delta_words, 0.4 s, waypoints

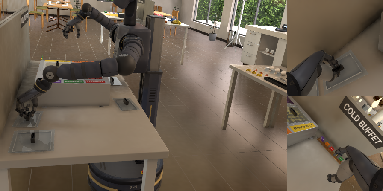R -469 357 2062, 0 100 0, -87 0 -50, 68, tips 15 5 125, 24 88 125, 6 88 125, -10 40 66, -21 39 60. L -459 565 1179, 0 100 1, 98 0 20, 10, tips 15 -33 125, 24 -57 126, 6 -58 126, -10 -40 65, -21 -39 59. Base. Camera 576, 3 34 94, 100 -9 0

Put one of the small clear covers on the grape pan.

R right 0 close 1t500500500i500500500m500500500r500500499l500500500 L up 37 away 2 close 10t502479493i498510496m500507496r500500496l501499496 B500500500
